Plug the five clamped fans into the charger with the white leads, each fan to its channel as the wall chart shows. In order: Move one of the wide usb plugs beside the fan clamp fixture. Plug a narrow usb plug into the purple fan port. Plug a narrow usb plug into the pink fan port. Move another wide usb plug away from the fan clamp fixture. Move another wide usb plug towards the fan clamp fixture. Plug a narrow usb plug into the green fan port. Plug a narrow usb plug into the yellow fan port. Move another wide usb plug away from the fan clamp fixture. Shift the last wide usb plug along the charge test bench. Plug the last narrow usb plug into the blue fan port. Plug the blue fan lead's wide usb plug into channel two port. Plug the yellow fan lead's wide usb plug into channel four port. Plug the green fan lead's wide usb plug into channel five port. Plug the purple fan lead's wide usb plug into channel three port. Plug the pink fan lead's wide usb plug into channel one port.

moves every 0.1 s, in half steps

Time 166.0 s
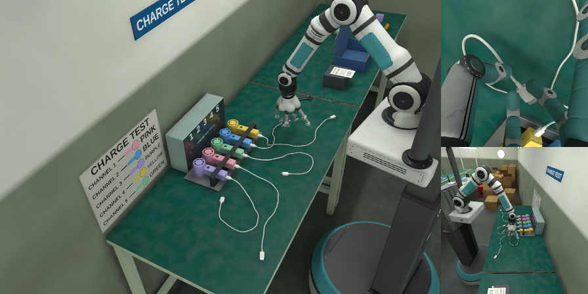C541 R554785617508599506417510445026t500481644i598468641m515517646r486516645l407469643e595639576

R386472523499540504500
R390472522499540504500
R406478519499536504500
R426486514499528504500
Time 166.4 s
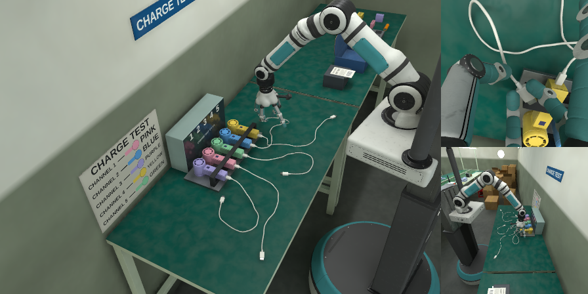C541 R532781621508600503405508470026t500481644i597468641m515517646r486516645l407469643e587646576

R449498509499518504500
R463508503499510504500
R475518498499504502500
R482522496
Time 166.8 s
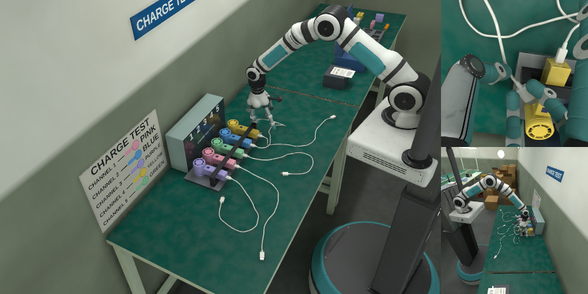C541 R524783622507600502403507477026t500481644i597468641m515517646r486516645l407469643e583652577

R492514498
hold
hold
hold
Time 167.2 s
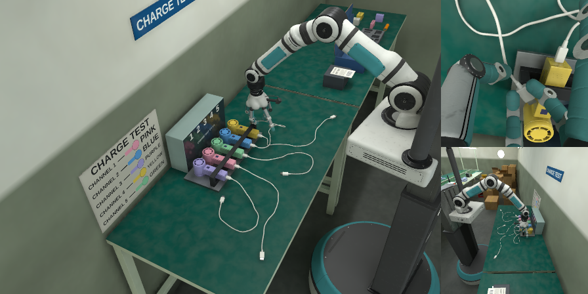C541 R523785622507600502403507476026t500481644i597468641m515517646r486516645l407469643e582654577

hold
R499504497
R497510497
R499510497
R500506500
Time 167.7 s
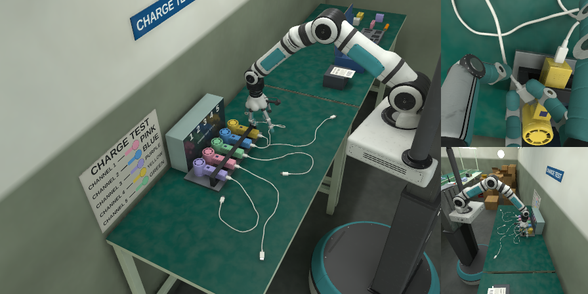C541 R522786621507600502403507476026t500481644i597468641m514517645r486516645l407469643e581655577

R502506501
R503506499t500501500m497499499
R503504499
R503504499r503500500
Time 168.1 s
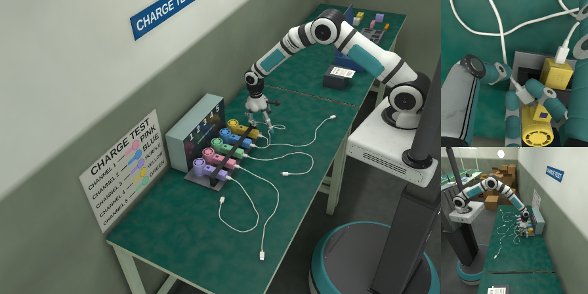C541 R522787621507600502403507476024t500481645i597468641m515515645r486515645l407469643e580656577

hold
hold
R504500499
R504496499m496500500
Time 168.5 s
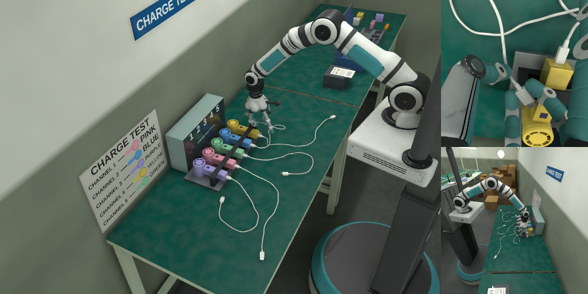C541 R522787621506600502403507476024t500481645i597468641m515515645r486514645l407469643e580656577

R504490501r504501500
R502484501t500501500
R502480501r504499499
R503478499t500501500
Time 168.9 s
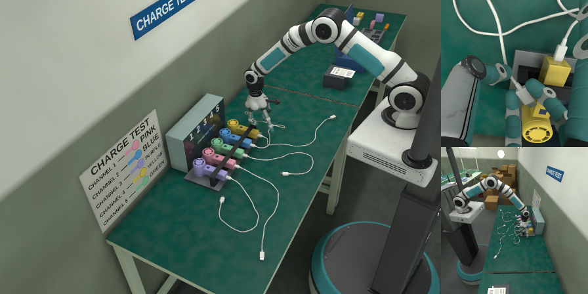C541 R522785621507600502403507476024t500482645i597468641m515516646r486515645l407469643e581654577

Rm496498499
Rt500496502i514495489m498502501r502503501l481494487
R504498501t500496502m497502501r502504502
Ri512496490m497502501r502504502l484495488
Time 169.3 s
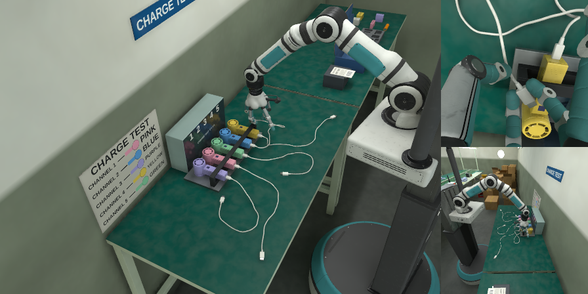C541 R522783621507600502403507476027t500480646i607465634m515517647r486517647l394465635e581653576

Ri506498495r503503501
Rm496500499
Rr504501499l499500499
Rm495499498
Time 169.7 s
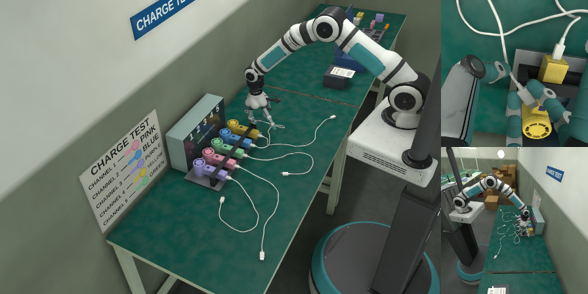C541 R522783621507600502403507476030t500479646i613463629m514519648r486519648l388463630e582653576

Rr504500498
Rr504499498
Rm495498498r505499498
Rr504499498
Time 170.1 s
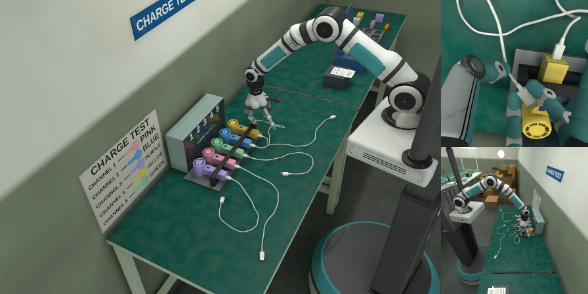C541 R522783621507600502403507476030t500479646i613463629m514519647r486519647l387463629e582653576

R493494489501504503500t500501500m497498499r503498499
R479490474503512503500t500506497i498501502m495494496r505494497l502501502
R461484452506524508500t500514493i496502504m491488493r509489494l505502505
R445478430510534514500t500519488i494502505m487484489r513485489l506502505
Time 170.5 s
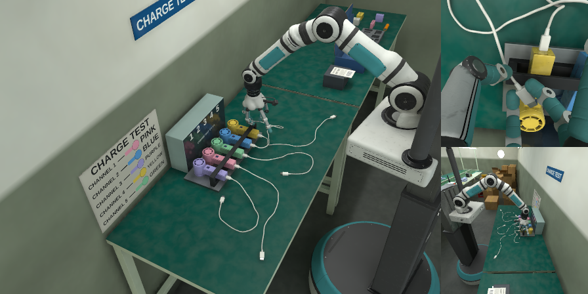C541 R517782616504600504401505486021t500485644i611464631m514514646r486514646l389464631e580652573

R432474416512540516500t500514492i494502505r513488491l506502505
R426472409509542519500t500506496i494502505m488492493r512493493l506502505
R426472409505544523500t500496504i494502505m492499498r508499498l506502505
R425470411502544526500t500495504i494502505m492500499r508500499l506502505
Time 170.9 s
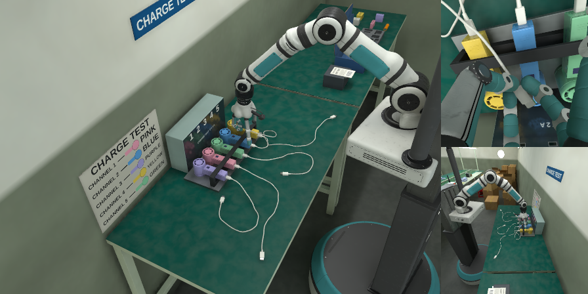C541 R501776598493599512402491516008t500495638i604466637m513508643r486509643l396466637e577647561

R428472414498542527500t500495504i494502504m493501499r507500499l505501504
R432476422497538524500t500495503i497501502m493501499r507501499
R442482438496532520500t500496503m494501499r506501499
R454490454495522515500t500495503i499500501m495502500r505502500l498500499
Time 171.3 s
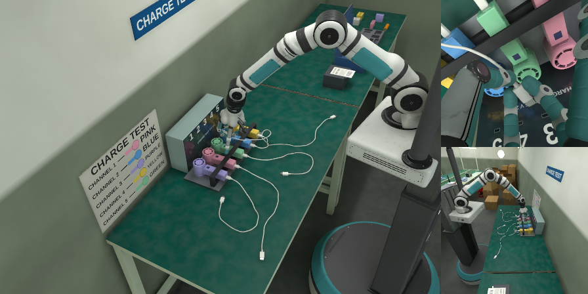C541 R486772581480597515413476543014t500489642i599468640m514509645r486510645l402468641e575647552

R457496470496514511500t500491504i509497493m500506502r501505502l490497492
R457502478498508508500t500493503m499507502r502505502
R455508484499504504500m498507502r503505501l493498494
R456512488i505498495m497505501r505504500l492497493
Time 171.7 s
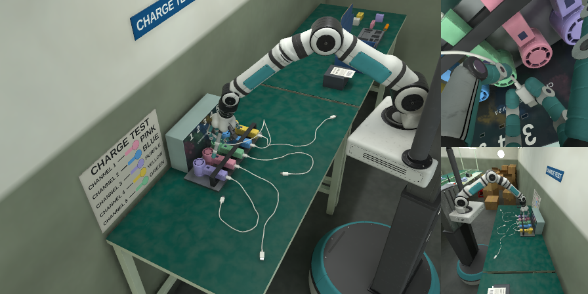C541 R475772576476596515418472550025t500481646i604466637m515516647r486516648l394466635e571651549

R461512496m495504500
R472508502i505499496m495502499r505501499
R482504509499500502500i505499496m494501498r505499498
R488500513m494499498r506499498l499500499
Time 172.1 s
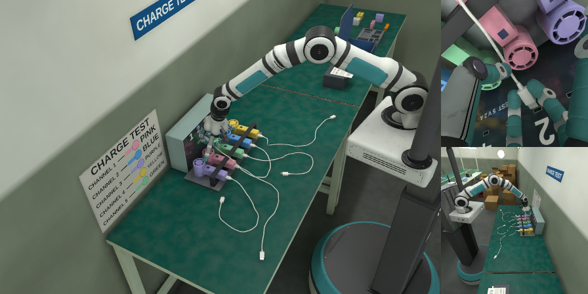C541 R468775576476596514418472550028t500481647i607465634m514519648r486519648l388463630e567658550

R494500513i504499496m493498497r506498497
Ri504499496r507498497
Rm492497497r507498497
Rr507498497
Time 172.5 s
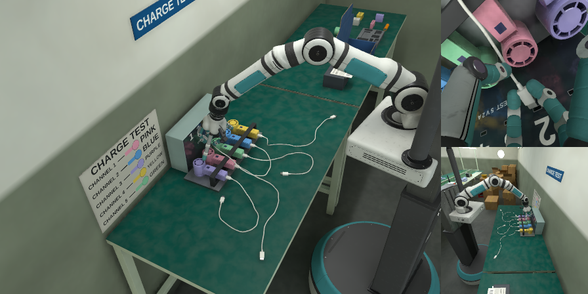C541 R467775577476596514418472550027t500481647i609465633m514518647r486517647l387463629e567659550

Rm491497497r508498497
R501498503500498500500m491496497r508498498
R498498506501496498500r509498498
R497498510501494496500m490496497r509497498
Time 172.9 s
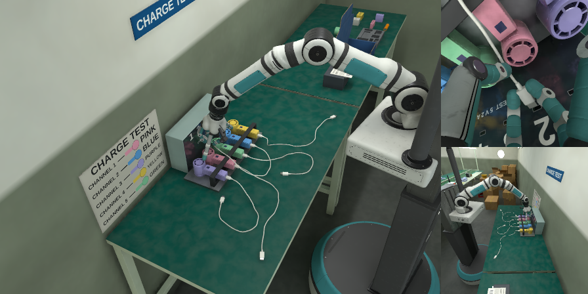C541 R467775578476596514417472549026t500481647i609465633m514517647r486517647l387463629e566660551

R495498509501494496500r510497497
R494500505501496498500
R495498503m489497496
R497498503r511498496
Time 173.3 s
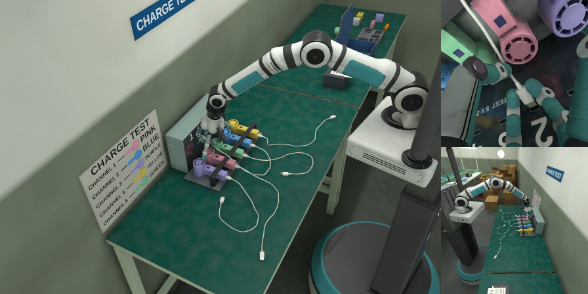C541 R465776579478596514415474546025t500481647i609465633m514516648r486516647l387463629e565662551

R499496504m489497495
R499496504m488497495
R494494505m488497495r512498496
hold
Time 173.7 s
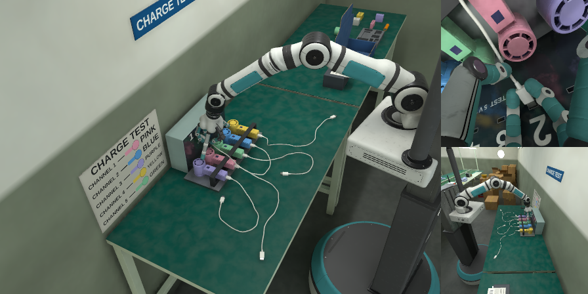C541 R464776580478596514415474546024t500481647i609465633m513515647r486515647l387463629e565664552

Rm488497495r513499495
Rm487498495
hold
Rm486499495r513501496
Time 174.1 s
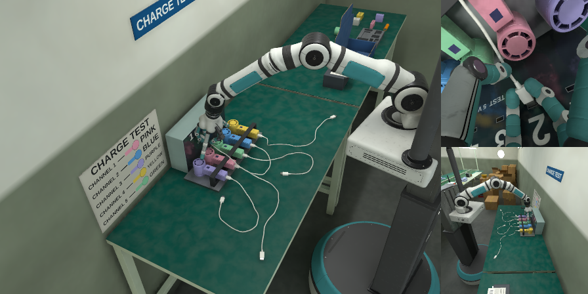C541 R464775580478596514415474546023t500481647i609465633m513515646r487514646l387463629e565664552

hold
R499496502m485499495r514501496
R499494504r514502496
R499494504r515502496
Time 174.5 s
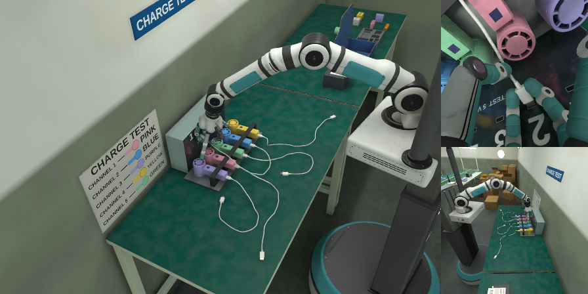C541 R464775580478597514415474546023t500480647i609465633m513514646r487514646l387463629e565664552

Rm484500496
Rr515503497
Rm484501496
Rm483501495r516503497
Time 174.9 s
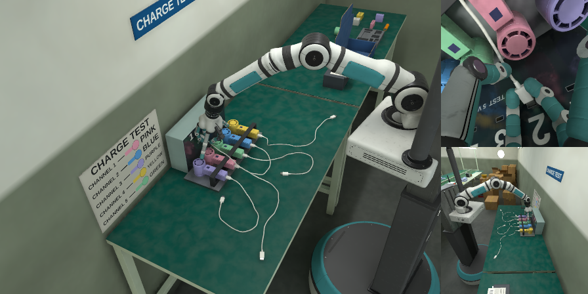C541 R464775580478597514415474546023t500480647i609465633m513514647r487514646l387463629e565664552

Rr516504496
Rm483502495
R500492500501500504500r517504496
R500490500502500507500m482502494r517505496
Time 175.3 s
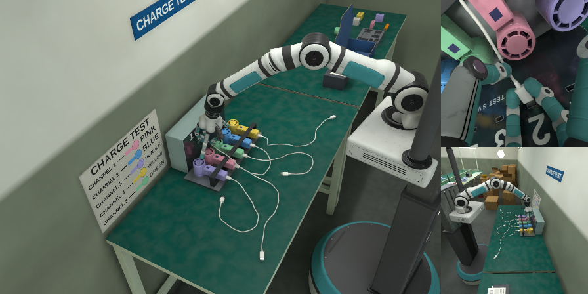C541 R464775580477596514415473546023t500480647i609465633m513514647r487514646l387463629e565664552

R500488500
R499486502503500505500m482503494r518505496
R499488502503502505500m481503494
R497488501502502507500
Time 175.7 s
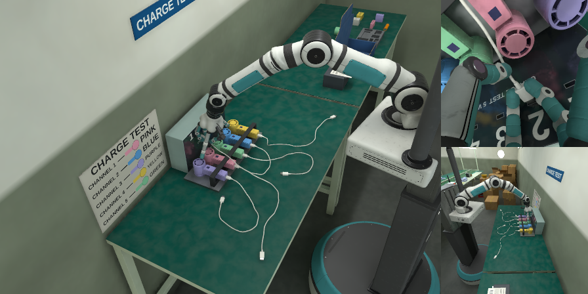C541 R464774580475596515417470546023t500481646i609465633m513515646r487515647l387463629e566662551

R497486503502500507500r519506495
R497486503504500508500
R499486504m480503494
R497486503503500505500r520506495
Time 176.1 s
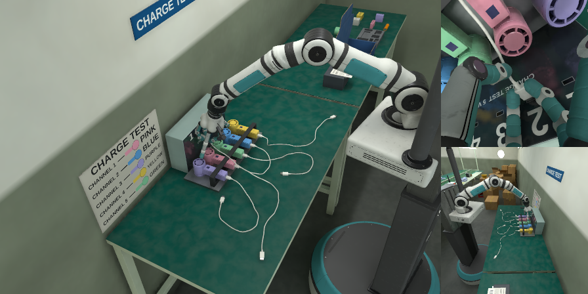C541 R464773580472594517418467546023t500481646i609465633m513515646r487515647l387463629e566660551

R496486505502500507500t500499501m480504494
R496488505
R494488505m479503494r521505495
R492490504503500503500t500498501
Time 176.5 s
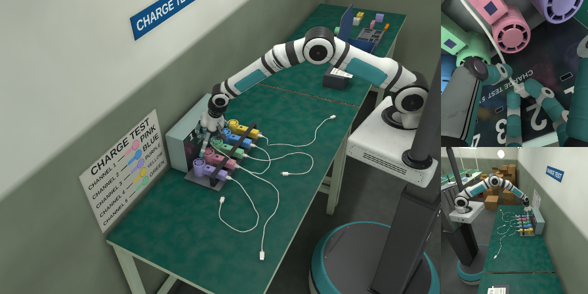C541 R463772580470594517418465546023t500482646i609465633m513515646r487516647l387463629e567659551

R494492505m479504494
Rr522505494
Rt500498501i504498496
Rt500497501m478504494
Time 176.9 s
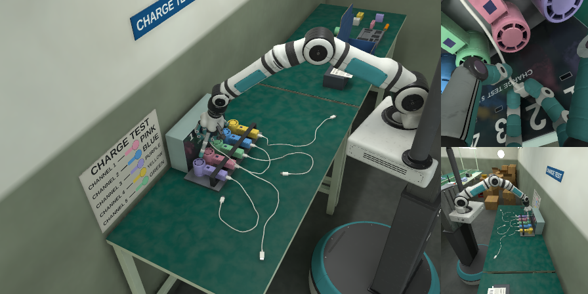C541 R463772581470594518418465546023t500481646i610465632m513515647r487516647l387463629e567659551

R496492505502500507500r522505493
R494492505505500512500m478505494r523505493
R494492506508500513500
R494492506508500513500m477505493r523505493
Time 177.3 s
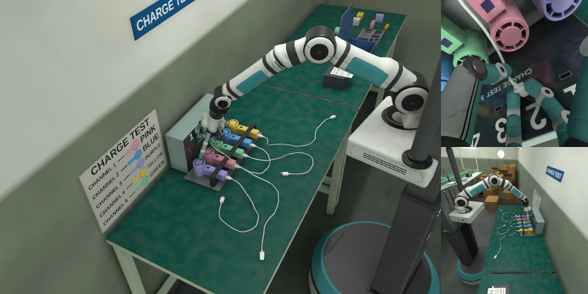C541 R463773581466592521420460545023t500481646i611464631m513515647r487516647l387463629e567658550

R492492506507500513500
R494494505505500510500m477505493r523503492
R494492505m476505493r524503492
R494492505
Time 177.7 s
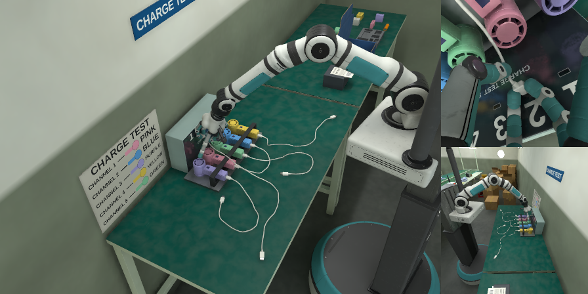C541 R462773581461589524423454544025t500480646i611464631m513515647r487517647l387463629e568657550

hold
hold
R494492505503500505500t500499502r525503492
R494492505505500510500m475505492
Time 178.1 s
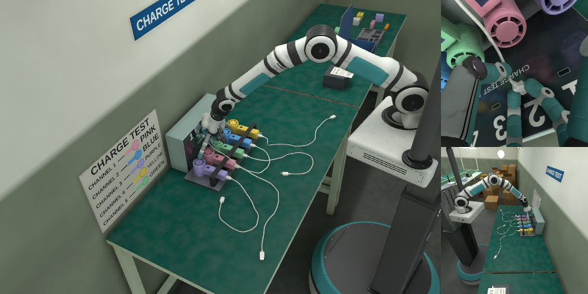C541 R462773581460589524423454543024t500480647i611464631m513515647r487516647l387463629e568657550

R496492505508500515500
R494492505511500518500t500498501r525503491
R492492504509500518500m474505492
R492490504506500514500
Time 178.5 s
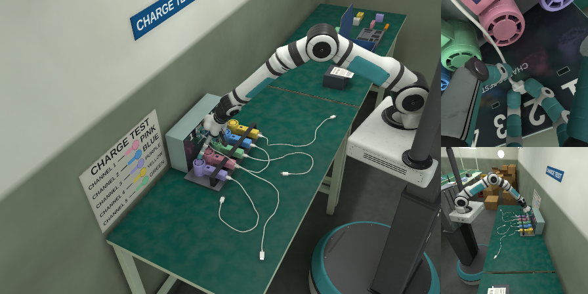C541 R462773581452583529428444541023t500482647i611464631m513515647r487516647l387463629e569655548

R492488504505500512500t500497501r526503491
Rm473506491
R494494505t500498500
Rt500500499
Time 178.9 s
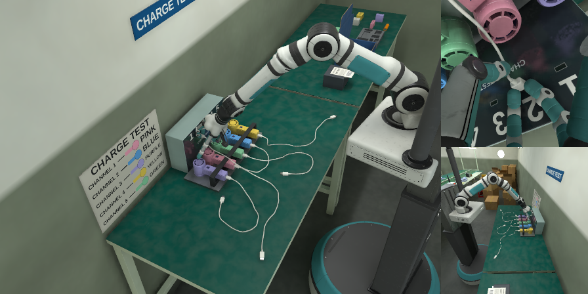C541 R461772582449580530430440540026t500478647i611464631m512516647r487516647l387463629e569654548

hold
Rt500501500
Rt500502500m473504490r526502490
Rt500499500m475507491r525504491
Rt500495499m477510491r523508491
R497496503t500491499m480514491r520512491
R499496502t500487499m483517492r517516492
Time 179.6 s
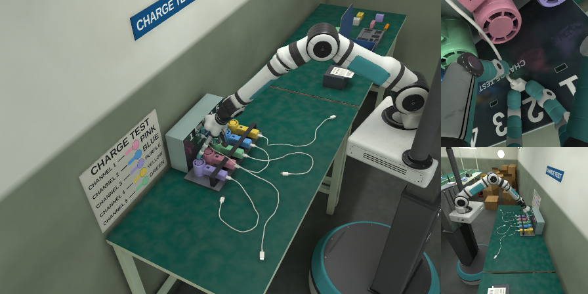C541 R461773582449580530430440540031t500475646i611464630m513519645r487518645l387463629e569655548

R502496501t500486500m485518493r515518493
R499494502t500489500m486517494r514516494
R499492502t500493501m486515496r513515496
R499492502m486515497r513514497
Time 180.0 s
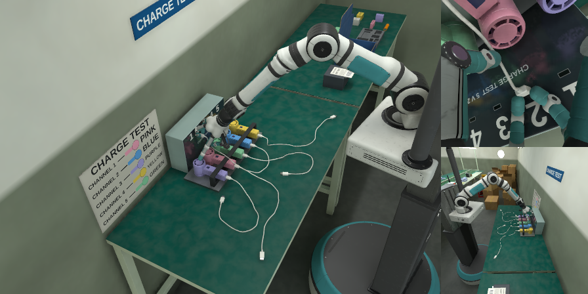C541 R463774581448580531430440539051t500461646i611464630m513528643r487527643l387463629e569655548

R499492502t500499501r513514498
R499492502t500501501m489511499r513513499
R502494501t500502500m490510499r512512499
R502498501t500503500m491508499r511510499
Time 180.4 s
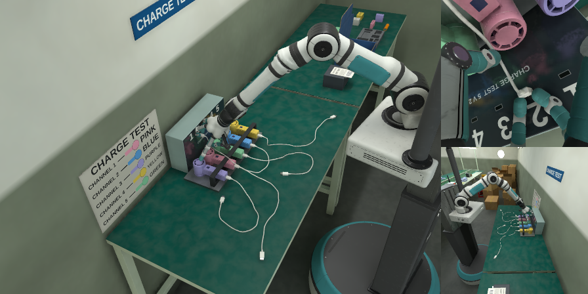C541 R463774581448580531431440539057t500461647i611464630m510534644r490533644l387463629e569654548

R504500499500500500500t500504500m495505500r507508500
R506502500498500493500t500504500m499503502r502505502
R506500500493500487500m501501502r500504502
R507500498490500484500m502499502r498501502
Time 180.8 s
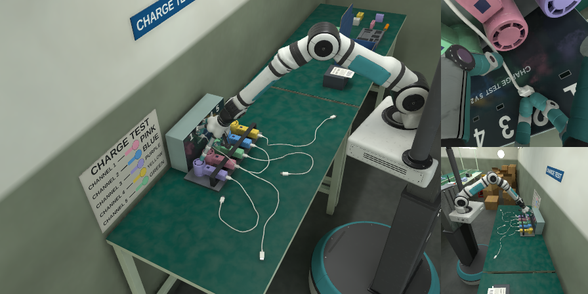C541 R464774580451582530429442540058t500465647i611464630m507538645r493537645l387463629e569654548

R509504499489502482500m504498502r497500502
R512506495486502477500m504497501r495498501
R514506494483500474500t500503500m509493501r489492501
R517508493480500471500t500503499i501500499m508488500r491487500
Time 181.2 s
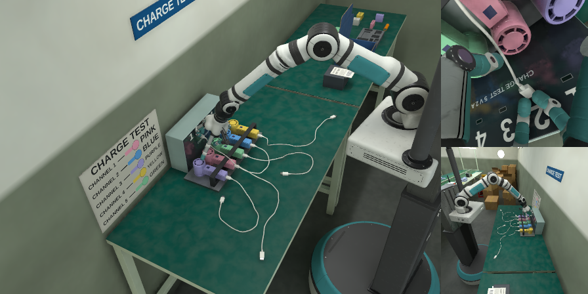C541 R465773579462590523423456545059t500466647i612464630m512537647r488537646l387463629e569655549

R517512493483500474500t500507498i499500500m504485498r496485498l503501503
Ri499501501r501490498l505502504
R507496498497500495500t500506498i499501501m497493498r503493498l505502504
Rt500497501i504499496m501501501r498501501l498499498
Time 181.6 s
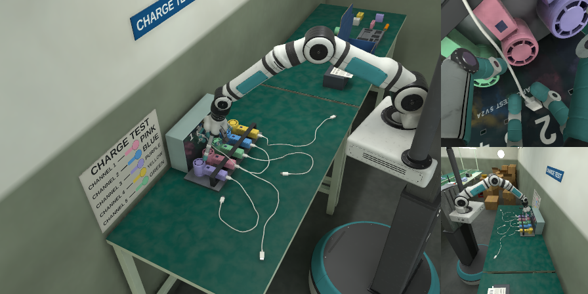C541 R468775578473595516418469548039t500473645i608465634m516523645r484522645l392465633e567658550

Rt500501500m500499500r500499500
Rt500497502i505498495m502502502r498502502
R504496499t500502501m499498501r501498501
Rt500505501m497495501r503496501
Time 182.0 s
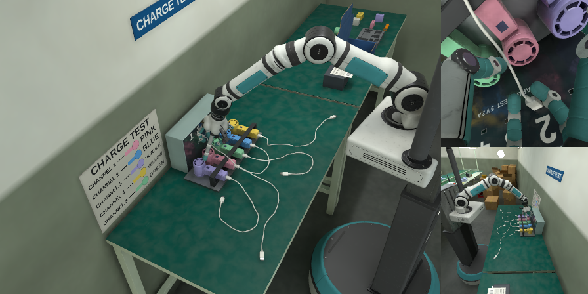C541 R468775578474595516418469548041t500472646i609465633m517524646r483523646l388463630e567658550

R502494501t500509500m494492500r506492500
R499496504t500510500m493491500r507491500
R499496504t500511500m493491500r507490500
R499496502t500506498m497496498r503496498
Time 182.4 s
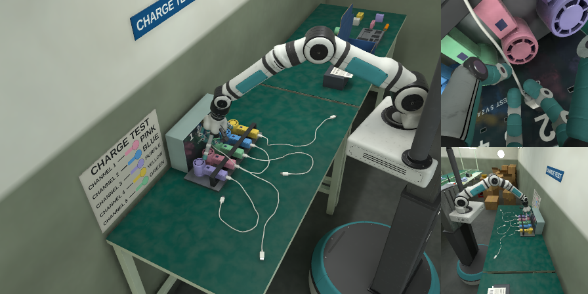C541 R467775578474595516418469548019t500483646i609465632m511515647r490514647l388463629e567658550

R499494502t500515491i501500499m491487491r509488491l504501503
R499494504t500501501i504499497m498498500r502498500l499500500
R499494504t500499503m499499502
R499496502t500496505m502505503r501501503
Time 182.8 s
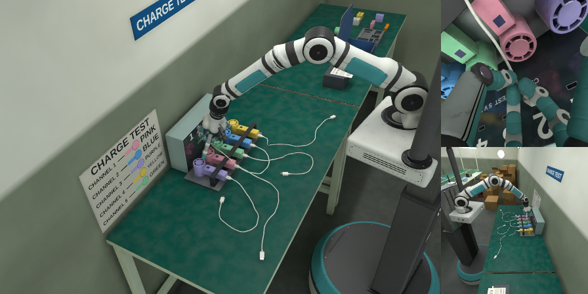C541 R466774579474595516418469548008t500489645i611464631m508510646r492509646l388464630e567658550

R499494502t500507496i501500499m494494496r506494496l501500501
R497494503t500501500i501499499m498500500r502500500l499500500
Rt500504498i499500500m496497498r504497498l500500501
R499496502t500510494i496501504m492492493r508492493l504501504
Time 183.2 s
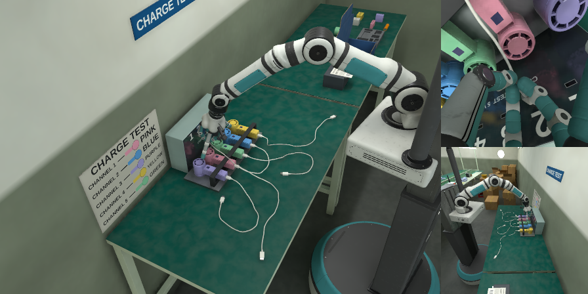C541 R466774579474595516418469548004t500491645i612463630m508508646r492506646l387463629e567659551

R497494503t500498502i500500499m498501501r501503501l500500499
R494494505t500495503m499503502l499500499
R497492503m498504503r501506503
Ri504499496m498505502r502506502
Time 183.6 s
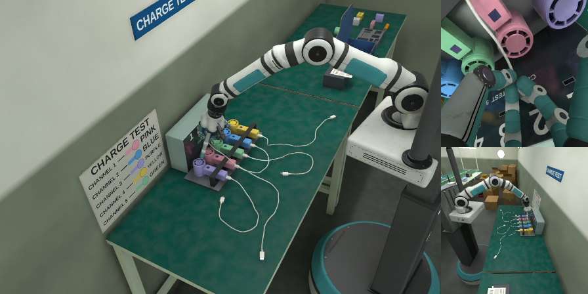C541 R465773580474595516418469548004t500490646i609465633m508506646r492506646l388464630e567660551

R499494502i504499496r502506502
Rm497505501r503506501
Rm497506501r503506501
Rr503506501
Rm496506501r504506501
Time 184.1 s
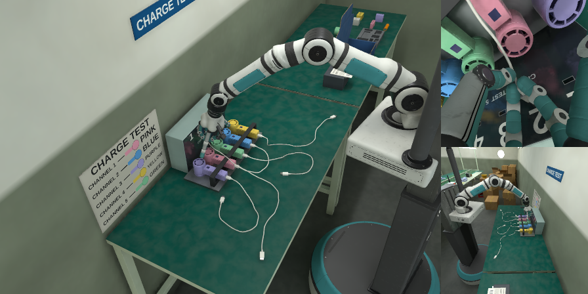C541 R465773580474595516418469548007t500489647i609465632m508508647r492509647l387464629e567660551

Rm496506501
hold
R497498503m496505501
R494498505r504504500
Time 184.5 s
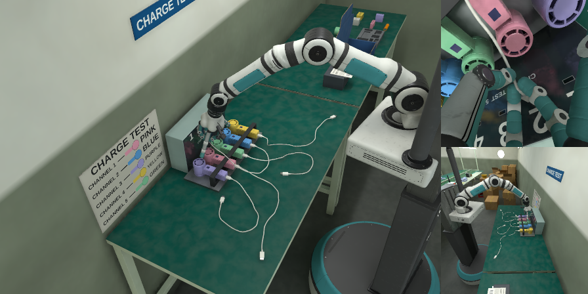C541 R465773580474595516418469548007t500489647i609465632m508509647r492509647l387464629e566660551

R492496506
R492496506m495506501r505505501
R492496506
R492496506
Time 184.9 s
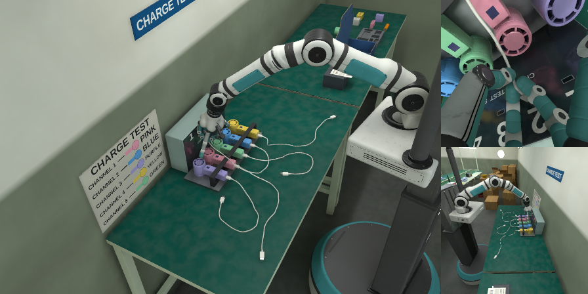C541 R464773580474595516418469548005t500488647i609465632m507506646r492507646l387464629e566661551

Rm495509501r506507501
Rr506508501
Rm495511501r506509501
Rt500501499r506510501
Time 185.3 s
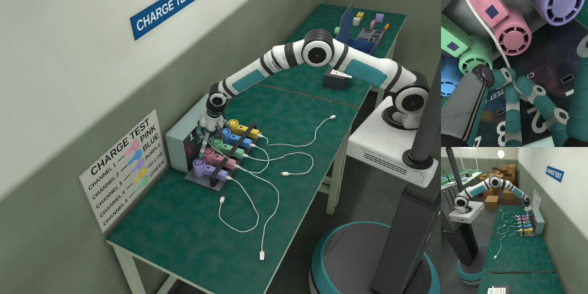C541 R464773580474595516418469548004t500488647i609465632m507506645r493506646l387464629e566661551

R496496505m494512502
R499496502t500501500m494513503r506511502
R502496501t500497500m496516503r504514502
R505496497t500493500m499519502r501517501
